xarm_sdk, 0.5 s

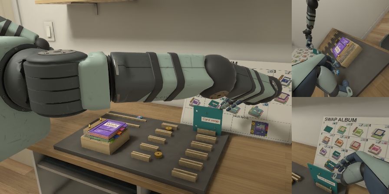R 648 -379 139, 0 73 -68, 100 0 0, 13, tips 13 26 105, 17 52 105, 4 52 105, -10 52 102. L 457 138 126, 0 -1 -100, 1 100 -1, 24, tips 13 -14 91, 14 -64 91, 5 -36 62, -8 -34 55. Base. Camera -209 -526 470, 83 45 -33, 47 -88 -3
right.set_servo_cartesian([648.2, -378.8, 138.9, 179.9, -47.1, 90.0])
right.set_gripper_position(140)
right.move_thumb(12.7, 26.3, 104.9)
right.move_index(17.4, 52.1, 105.1)
right.move_middle(3.6, 52.2, 105.1)
right.move_ring(-10.5, 52.5, 102.0)
left.set_servo_cartesian([457.3, 138.0, 125.8, -179.6, 0.2, 179.7])
left.set_gripper_position(250)
left.move_thumb(13.0, -14.0, 90.9)
left.move_index(13.6, -64.3, 91.1)
left.move_middle(5.3, -36.2, 62.4)
left.move_ring(-8.4, -33.9, 55.1)
base.move(0.0, 0.0, 0.0)

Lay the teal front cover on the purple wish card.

right.set_servo_cartesian([646.0, -370.1, 115.0, 180.0, -47.2, 89.1])
right.set_gripper_position(143)
right.move_thumb(12.8, 25.7, 105.1)
right.move_index(17.4, 52.9, 105.3)
right.move_middle(3.6, 51.5, 105.3)
right.move_ring(-10.5, 52.5, 102.5)
left.set_servo_cartesian([457.4, 138.1, 125.8, -179.6, 0.2, 179.7])
left.set_gripper_position(254)
left.move_thumb(13.0, -14.3, 90.9)
left.move_middle(5.3, -37.0, 61.6)
left.move_ring(-8.4, -33.5, 54.7)
